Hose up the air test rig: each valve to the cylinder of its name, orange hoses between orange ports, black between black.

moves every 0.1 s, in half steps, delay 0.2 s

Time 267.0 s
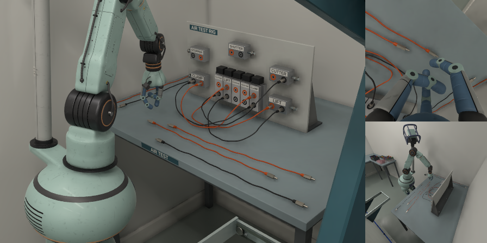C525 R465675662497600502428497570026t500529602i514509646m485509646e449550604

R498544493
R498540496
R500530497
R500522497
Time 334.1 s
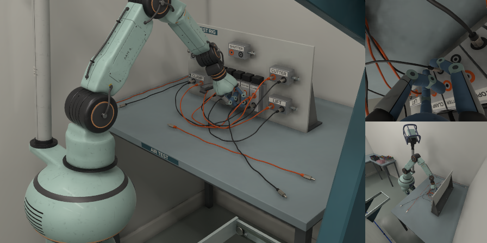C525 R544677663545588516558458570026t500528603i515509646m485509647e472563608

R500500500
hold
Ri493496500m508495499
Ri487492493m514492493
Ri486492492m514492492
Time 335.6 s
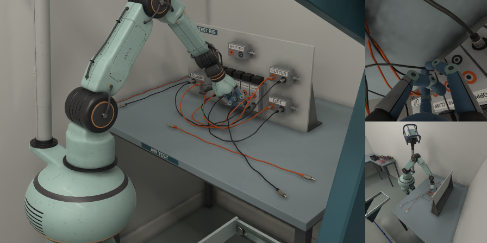C525 R544678663545588516558457569012t500528600i506502642m493502643e472563608

Rt500500502
Rt500500502
R501498501i482498489m518499489
R504498507t500500498
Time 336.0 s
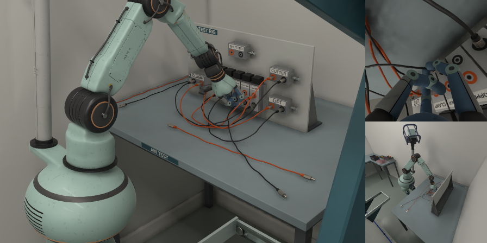C525 R544678663545588516558457570013t500528602i506504642m494504643e472563608

R509498511
R514500514
R516500515
R517500517i483502492m517503492
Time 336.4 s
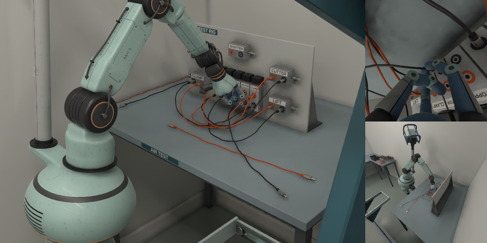C525 R544677664545588516558458570011t500528600i506500641m494500641e472563609

R519500518t500500501m516505493
R522500521i484506494m515507494
R525500523t500500502i482506493m518507493
R526502525
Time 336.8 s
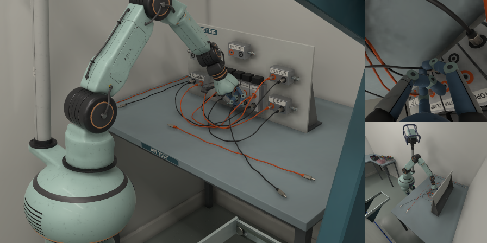C525 R546677666545588516558458570015t500528600i506493638m494494639e474565610

R523500522
hold
hold
hold
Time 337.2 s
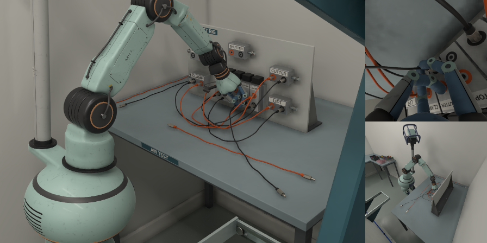C525 R548677668545588515558458570019t500528602i506489637m494489638e475566611

R504500507
R496500499
R491502495
R490500493
R490500493i482505491m519506491
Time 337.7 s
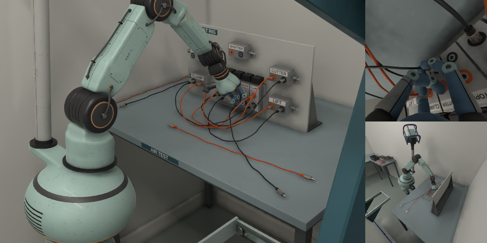C525 R547677666545588516558458570014t500528602i506494639m494495640e473565610

R491500495i482503491m521503489
Ri482502491m521500488
Rt500500498i482502491m522498487
Ri482502491m523497486
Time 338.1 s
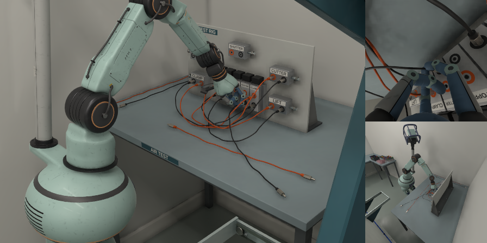C525 R545677665545588516558457569012t500528602i506503642m494503643e473563609

hold
Ri502503500m504501497
R500498500i507503499m493503499
Rt500500501
Ri507504499m493503499
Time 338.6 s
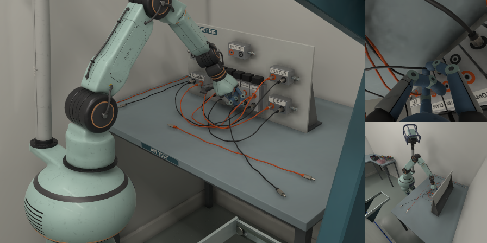C525 R545677665545588516558457569015t500528600i508504643m492505643e472563609

Rt500500502i506504502m492505502
Ri503503503m496503503
Ri500501503m499501503
Rt500500498i499500502m502500502
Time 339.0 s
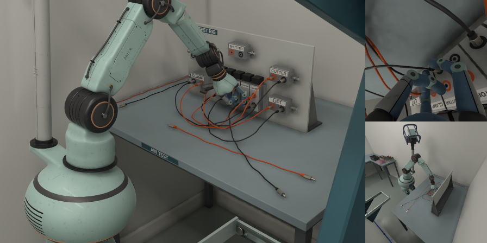C525 R545677665545588516558457569027t500528602i516509643m484509643e472563609

Rt500499497i499500502m502499502
hold
Ri500500501
hold
Rt500500501
R500498500t500501502
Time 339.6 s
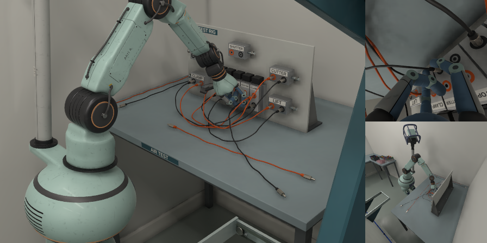C525 R545677665545588516558457569025t500527599i515509646m485508647e472563609

R497486497
R493470493t500501502
R484454490
R476444488t500500501
R462438488499496501500
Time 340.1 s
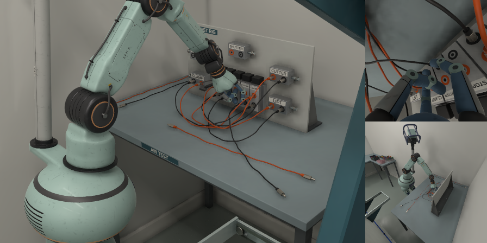C525 R543671663545588516558457569026t500529602i515509646m485508647e469560606

R447440488499488501500
R443452493499478504500
R443464498497468506500
R446476504497464506500
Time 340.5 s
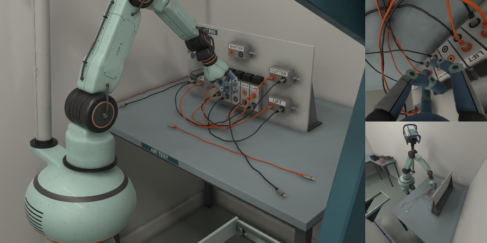C525 R532659661543588520552458575026t500528602i515509646m485508647e460551597

R449482507497464506500
R452484510497464506500
R452486512496462504500
R455492512496462504500
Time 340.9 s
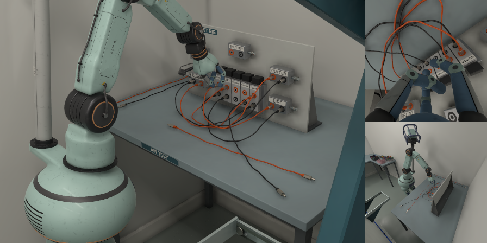C525 R521654663532590529531461587026t500528602i515509646m485508647e454547592

R456494514496462504500
R459494514496464504500
R459494514493462504500
R461496515494462503500
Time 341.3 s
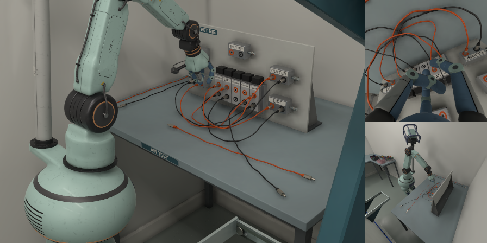C525 R511652665521592533506465593026t500528602i515509646m485508647e452546590

R462498516494464503500
R465498516494464503500
R465498516494464503500
R464500518496462502500
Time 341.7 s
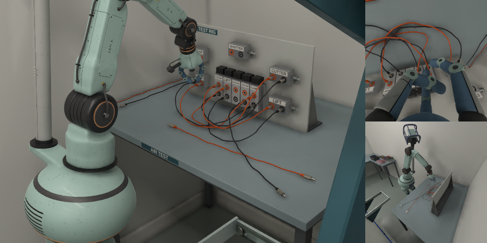C525 R502652669510594533480469593026t500528602i515509646m485508647e451546590

R464500518496462502500
R466500518493464502500
R465500519493464502500
R465502519494464500500
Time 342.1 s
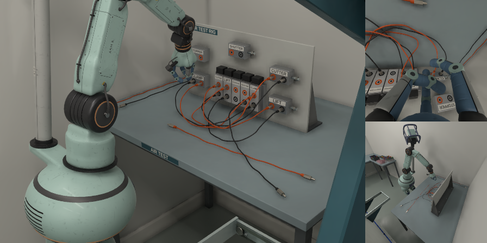C525 R493651673500595531455473585026t500528602i515509646m485508647e452546593

R467502521496464499500
R467502521494464500500
R467502521494464500500
R464502521496462499500
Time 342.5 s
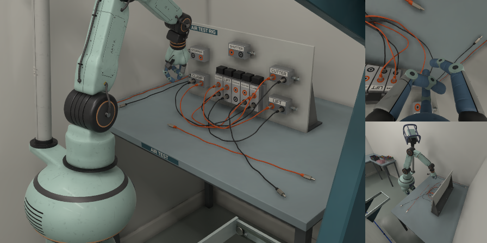C525 R486652677492596525433476570026t500528602i515509646m485508647e452548596

R465502522496464499500
R465504522496464499500
R465504522494464497500
R465504522496464496500
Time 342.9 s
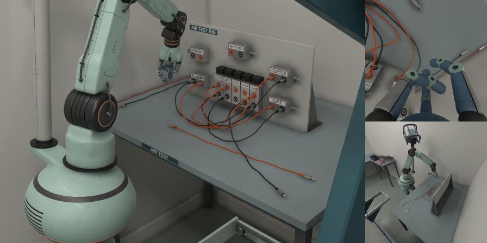C525 R478652681487597519415479549026t500528602i515509646m485508647e452550601

R462504522497462497500
R464504523497464497500
R464506523496464496500
R462506525496464496500
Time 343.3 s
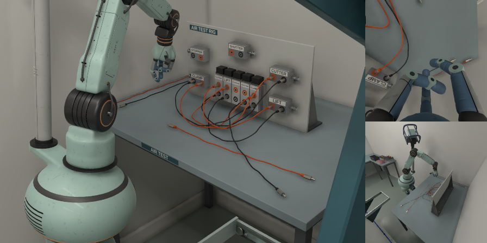C525 R469653686486598512404483524026t500528602i515509646m485508647e451552606

R462506525497464497500
R461508524498464496500
R460508525497464494500
R460508525497464494500
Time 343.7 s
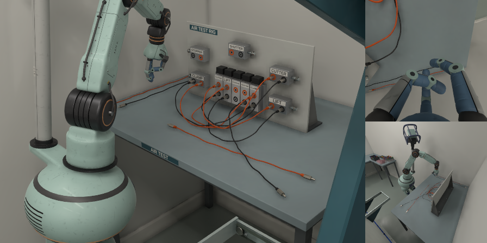C525 R461655691486599505401487497026t500528602i515509646m485508647e449555612

R458508526498464496500
R457510528498464496500
R455512529500464494500
R454514528500464494500
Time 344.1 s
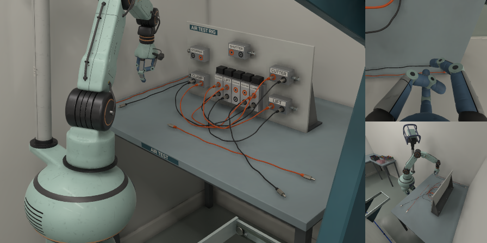C525 R452657697490599500405490469026t500528602i515509646m485508647e446559619

R453514529500464494500
R450518532501466496500
R447522535501464496500
R446526534501468496500
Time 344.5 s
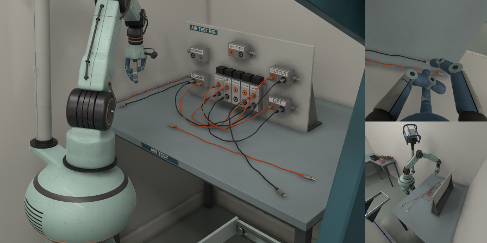C525 R441660703494600498417494444026t500528602i515509646m485508647e441563626

R446532534501474496500
R453538529501486499500
R464540523
R481534515
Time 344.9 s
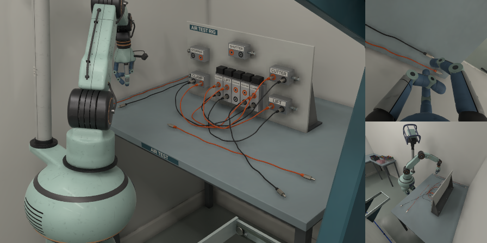C525 R430667711498600497429496430026t500528602i515509646m485508647e435569633

R490530507
R496518502
hold
hold
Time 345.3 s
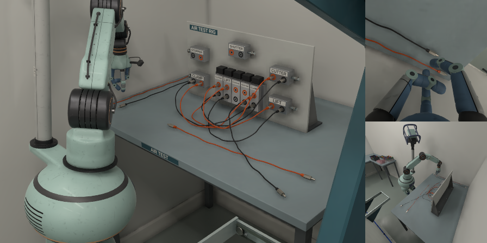C525 R427673713498600498429496430026t500528602i515509646m485508647e434573636

hold
R504514498500498500500
R510530496
R513542495500498500500
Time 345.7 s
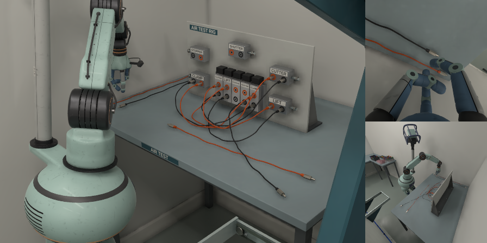C525 R427674712497600498429497429026t500528602i515509646m485508647e434573636

R511544497500498500500
R508542497
R506540497
R501532499
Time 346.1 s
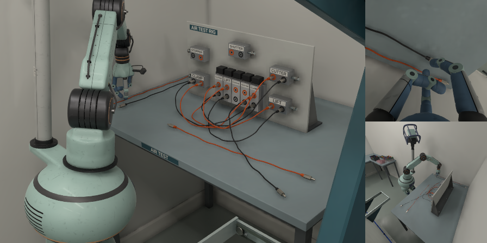C525 R429684712497600497430496429026t500528602i515509646m485508647e435576639

R500522500
R500514500
R500510500
hold
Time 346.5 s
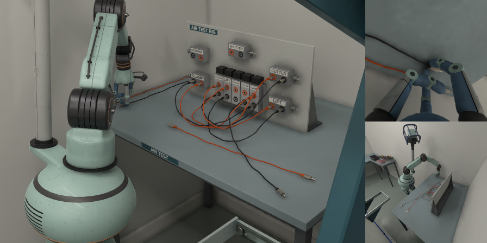C525 R430689711497600497430496429026t500528602i515509646m485508647e436579641

hold
Ri494497500m506497500
Ri488493494m512493493
hold
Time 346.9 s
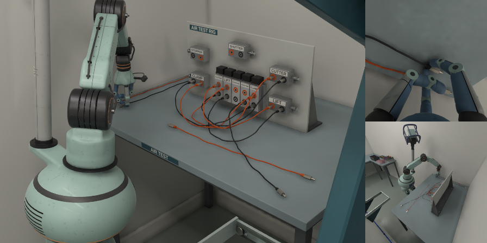C525 R430689711497600498430496429025t500528602i514509647m486508647e436579641

hold
Ri494499497m505500498
Rm504502499
Rt500499498i495501498
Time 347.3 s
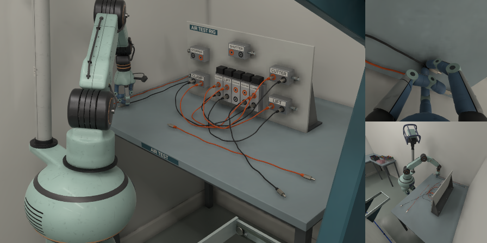C525 R430690711497600497430496429016t500528602i510503644m491502643e436579641

Ri495500498
Rt500499497
hold
hold
R499500499507498493500
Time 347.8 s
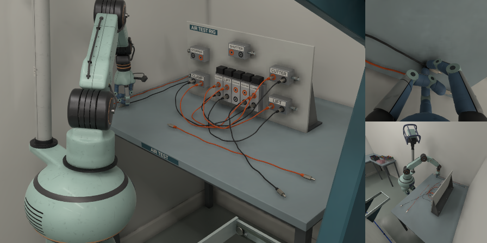C525 R430690711497600498430496429016t500527599i510504644m490504644e435579641

R497502497514500486500
R496504496515500484500
R497502497515500484500
R499502499510500490500
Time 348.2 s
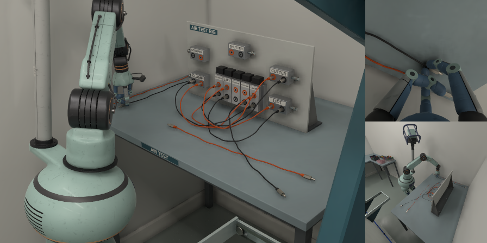C525 R429690711506600506431508429016t500527599i510504644m490503643e433576639

R499500499
R500490500
R500480500
R500470500
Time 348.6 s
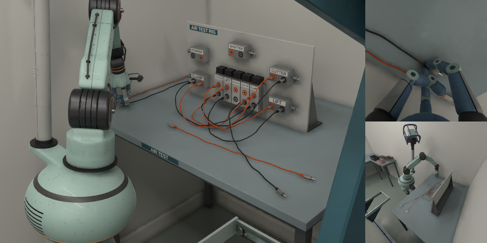C525 R429689711510599510431514429016t500527599i509504644m491504644e432574637

R500464500
R500462500
R500464500
R500478500
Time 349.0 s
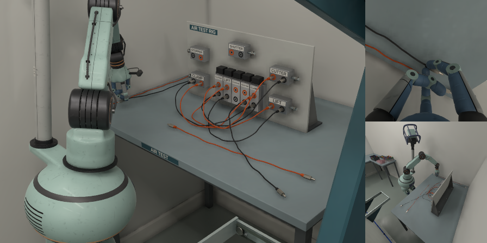C525 R429681711510599510431514429016t500527599i509504644m491504644e432570634

hold
hold
R500500500
R499496499
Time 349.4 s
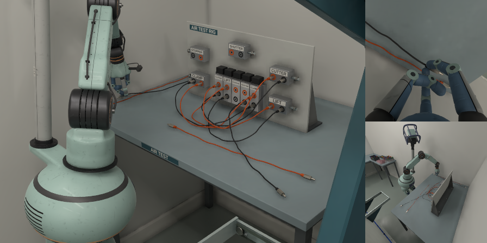C525 R429678711510599510431514429016t500527599i509504644m491504644e432569633

R488486489
R477472478
R468458470499500504500
R465450464495500509500
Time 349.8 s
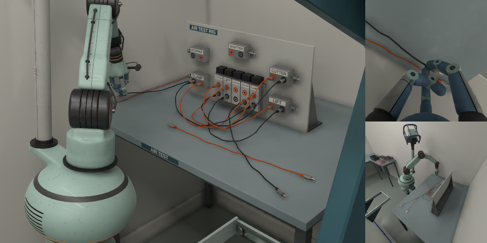C525 R427675709510599510431514429016t500527599i509504644m491504644e431566630

R461442460495500511500
R459440456493500513500
R459438456492498514500
R461438457490498516500
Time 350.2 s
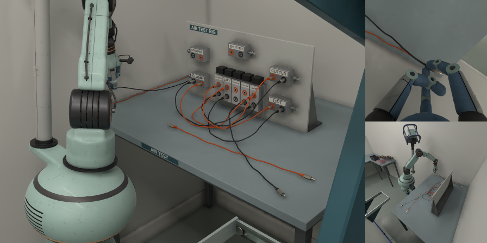C525 R418663700503600507430507429016t500527599i509504644m491504644e431558621

R462440458490500516500
R461436457490500516500
R461436457489500517500
R464436457491500519500
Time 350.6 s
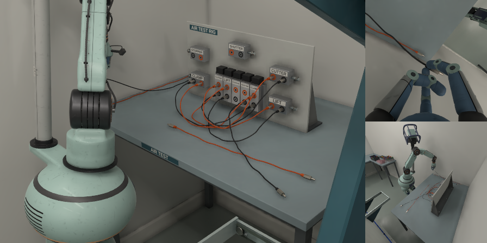C525 R409649690491600500431494428016t500527599i509504644m491504644e431552612

R465436458491498519500
R465434458489498517500
R467432460489500517500
R468432461489500517500
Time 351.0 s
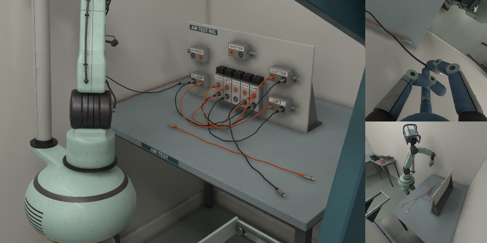C525 R401635680478597493433480428016t500527599i509504644m491504644e432547603

R468430461489498517500
R471432464490498516500
R471428464492500514500
R472428465493500513500
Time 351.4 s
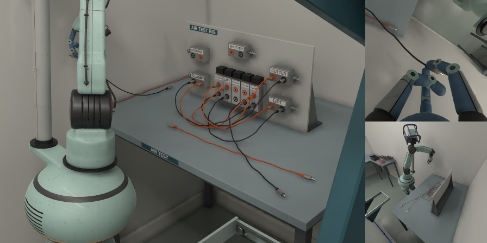C525 R394619671467593486437467430016t500527599i509504644m491504644e433545596

R474430469495500511500
R478432474495500509500
R481440479
R484450485
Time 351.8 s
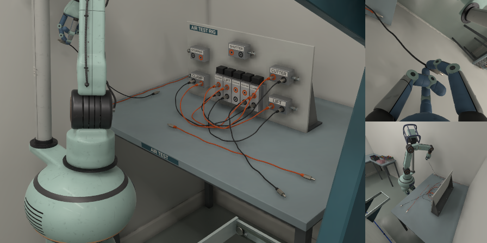C525 R388603664459590483439460432016t500527599i509504644m491504644e434543591

R487460488
R491470492
R496484496
R499494499
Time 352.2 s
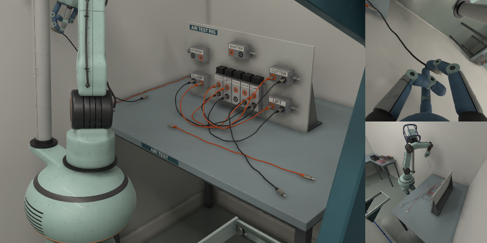C525 R385594661459590482440459432016t500527599i509504644m491504644e434542589

hold
hold
hold
R523514499494512497500
R544526498490524496500
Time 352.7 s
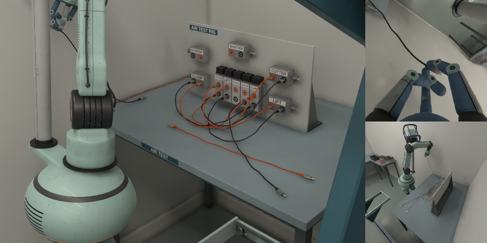C525 R385593661459589482440459432016t500527599i509504644m491504644e434542589

R554528496489530495500
R555528495489532495500
R555526495489532495500
R552524495490532493500
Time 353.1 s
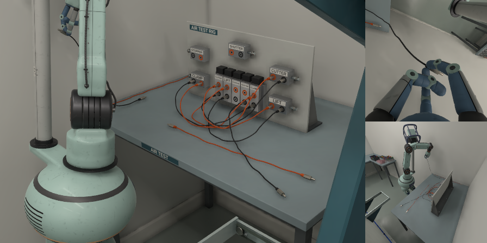C525 R396600660458589484425456450016t500527599i509504644m491504644e436541585

R551524496491532495500
R551522496491534495500
R549520495491534495500
R548520496491532495500
